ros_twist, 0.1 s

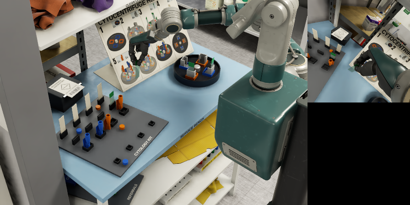R 633 -133 167, 2 15 -99, 98 21 6, 0, tips 15 41 125, 23 54 126, 7 53 126, -10 42 58, -22 41 52. Base. Camera -343 834 1113, 52 -56 -64, -74 -68 0

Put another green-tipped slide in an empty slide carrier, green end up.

twist: {linear: {x: -0.004, y: -0.241, z: -0.008}, angular: {x: 0.12, y: 0.01, z: 0.05}}
gripper: {position: 0.000}
thumb: {thumb_x: 0.000, thumb_y: 0.000, thumb_z: 0.000}
index: {index_x: 0.000, index_y: 0.000, index_z: 0.000}
middle: {middle_x: 0.000, middle_y: 0.000, middle_z: 0.000}
ring: {ring_x: 0.000, ring_y: 0.000, ring_z: 0.000}
little: {little_x: 0.000, little_y: 0.000, little_z: 0.000}
cmd_vel: {linear: {x: 0.000, y: 0.000}, angular: {z: 0.00}}
